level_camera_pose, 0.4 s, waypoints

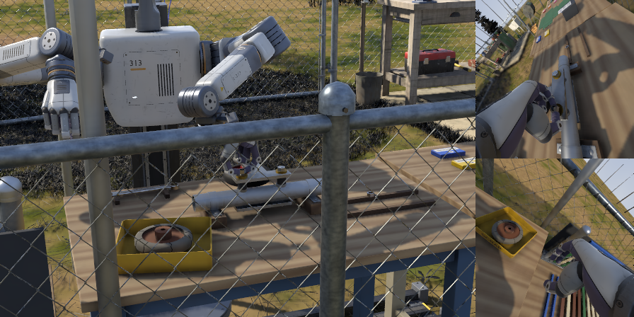R -374 428 1438, 0 100 0, 17 0 -99, 45, tips 15 17 124, 24 76 126, 6 77 125, -10 40 66, -21 39 59. L -5 548 1528, 0 100 0, -79 0 -62, 4, tips 18 -33 106, 20 -59 107, 6 -45 63, -10 -43 56, -22 -41 51. Base. Camera 651, -1 31 95, 100 2 0
R407607610500600500517500401045t500500500i500500500m500500500r500500500l500500500 L499637632500600500421500438004t500500500i500500500m500500500r500500500l500500500 B500500500

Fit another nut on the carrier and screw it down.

R407607610500600500518500402045r500500499l500500499 L499638632500600500400500497000t501492497i501510495m500500501r501501500l501500501
